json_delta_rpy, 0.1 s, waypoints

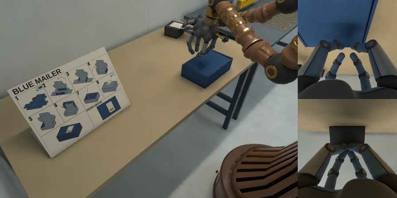R 960 -280 79, 90 21 -37, 9 75 66, 6, tips 0 -13 180, 12 0 180, -1 13 180, -14 0 180. L 628 39 145, 20 1 -98, -71 69 -14, 30, tips 0 25 179, 24 0 179, 0 -25 178, -25 0 179. Base. Camera 69 940 748, 53 -51 -68, -70 -72 -1

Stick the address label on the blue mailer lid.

{"right": {"position": {"x": 0.4, "y": -0.1, "z": -0.7}, "rotation": {"roll": 0.0, "pitch": 0.5, "yaw": 0.0}, "grip": 0.00, "thumb": {"thumb_x": 0.0, "thumb_y": 18.1, "thumb_z": -13.1}, "index": {"index_x": -30.5, "index_y": 0.0, "index_z": -21.1}, "middle": {"middle_x": 1.2, "middle_y": -29.7, "middle_z": -21.3}, "ring": {"ring_x": 29.9, "ring_y": -0.2, "ring_z": -20.3}}, "left": {"position": {"x": 0.8, "y": 0.1, "z": -0.5}, "rotation": {"roll": 0.0, "pitch": 0.0, "yaw": 0.2}, "grip": 0.16, "thumb": {"thumb_x": 0.0, "thumb_y": 0.1, "thumb_z": -0.2}, "index": {"index_x": 0.5, "index_y": 0.0, "index_z": -0.1}, "middle": {"middle_x": 0.0, "middle_y": 0.1, "middle_z": 0.0}, "ring": {"ring_x": 0.2, "ring_y": 0.0, "ring_z": -0.2}}, "base": {"forward": 0.5, "left": 0.2, "turn_left": 0.0}}
